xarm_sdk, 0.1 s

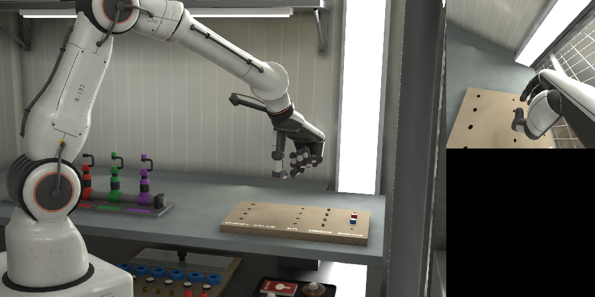R 697 -73 111, -1 1 -100, 100 6 -1, 8, tips 24 46 154, 25 88 156, 9 62 105, -14 57 94, -31 56 85. Base. Camera -445 -993 472, 69 70 -19, 71 -70 1
arm.set_servo_cartesian([697.0, -72.8, 111.5, -179.2, -0.7, 93.4])
arm.set_gripper_position(49)
arm.move_thumb(24.3, 45.7, 154.3)
arm.move_index(25.0, 88.2, 156.4)
arm.move_middle(8.8, 61.5, 104.9)
arm.move_ring(-13.9, 57.1, 94.0)
arm.move_little(-30.6, 55.5, 84.7)
base.move(0.0, 0.0, 0.0)

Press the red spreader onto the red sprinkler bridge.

arm.set_servo_cartesian([730.2, -125.0, 101.3, -179.8, 0.0, 89.9])
arm.set_gripper_position(48)
arm.move_thumb(24.4, 45.8, 154.3)
arm.move_index(24.9, 87.8, 156.2)
arm.move_middle(8.6, 61.8, 105.3)
arm.move_ring(-14.0, 56.9, 93.5)
arm.move_little(-30.4, 55.5, 84.8)
base.move(-0.2, 0.0, 0.0)
